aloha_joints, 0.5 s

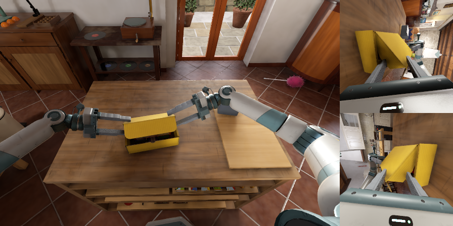R joints 42 44 -54 92 125 -60 20, 568 -92 141, -9 94 -34, -12 -35 -93, 72. L joints 40 50 -56 98 127 -51 21, 556 117 141, 1 -94 -34, 15 -33 93, 72. Torso joints 766. Base. Head -9 49. Camera 132 -11 688, 65 -10 -75, -15 -99 0
[0.702, 0.876, -0.983, 1.713, 2.215, -0.895, 0.359, 0.57, 0.736, 0.765, -0.949, 1.602, 2.180, -1.046, 0.347, 0.56, 0.766, 0.000, 0.000, 0.000, -0.150, 0.851]

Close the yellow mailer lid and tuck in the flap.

[0.727, 0.885, -1.003, 1.740, 2.142, -0.876, 0.362, 0.56, 0.724, 0.793, -0.931, 1.603, 2.202, -1.071, 0.323, 0.56, 0.766, 0.000, 0.000, 0.000, -0.152, 0.850]
